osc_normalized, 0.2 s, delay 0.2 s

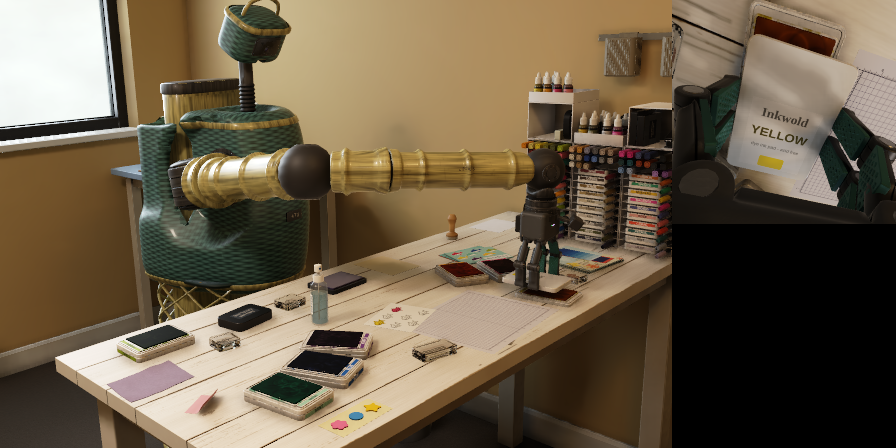R 914 -38 43, -2 1 -100, -4 -100 -1, 83. Base. Camera 1506 -1471 542, -60 76 -24, 79 61 -3

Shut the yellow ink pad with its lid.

[0.016, 0.005, -0.024, 0.000, 0.000, 0.000, -0.29, 0.000, 0.000, 0.000]
